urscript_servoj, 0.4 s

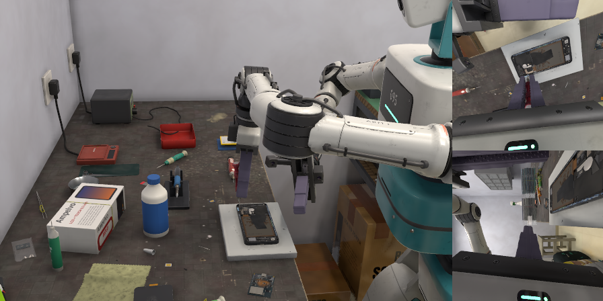R joints 51 64 -96 126 18 21 -52, 311 -3 87, 15 99 -6, -16 -3 -99, 0. L joints 95 -3 -94 80 92 -86 81, 433 -92 76, 8 0 -100, 4 100 0, 11. Torso joints 275. Base. Camera 432 973 646, 3 -91 -41, -100 -4 1
servoj([0.8839, 1.1220, -1.6722, 2.2019, 0.3091, 0.3621, -0.8992]) # right
rq_move(255) # right
servoj([1.6651, -0.0565, -1.6341, 1.4003, 1.5970, -1.5090, 1.4129]) # left
rq_move(233) # left
set_torso([0.275])
set_base([0.000, 0.000, 0.0000])

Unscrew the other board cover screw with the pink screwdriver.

servoj([0.8811, 1.1199, -1.6720, 2.1985, 0.3090, 0.3636, -0.9012]) # right
servoj([1.6237, -0.0008, -1.5912, 1.4220, 1.5942, -1.4894, 0.4491]) # left
rq_move(255) # left
set_torso([0.276])
set_base([0.000, 0.000, -0.0004])
